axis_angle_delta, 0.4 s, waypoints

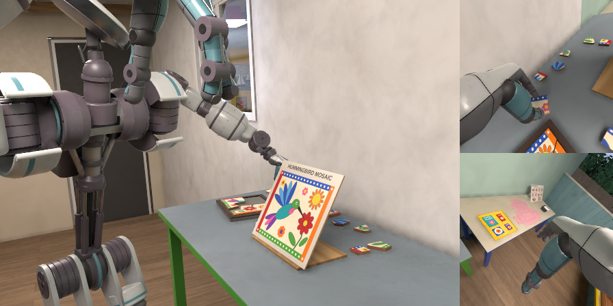R 648 -244 546, 0 0 -100, 100 0 0, 119, tips 21 -14 152, 30 130 154, 6 130 155. L 90 820 98, 12 -14 -98, -80 -59 -1, 19, tips 20 -30 154, 23 -83 155, 9 -55 79. Base. Camera 970 -514 538, -66 73 -16, 75 66 -6

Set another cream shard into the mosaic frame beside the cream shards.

right position: 0.0 0.0 0.0
left position: -11.3 1.3 -0.3; rotation: -0.02 -0.02 1.00 25.5; gripper: 0.3; thumb: 0.2 -2.1 -0.5; index: 0.3 2.1 -0.6; middle: 0.0 0.0 0.0
base: 0.0 0.0 0.0
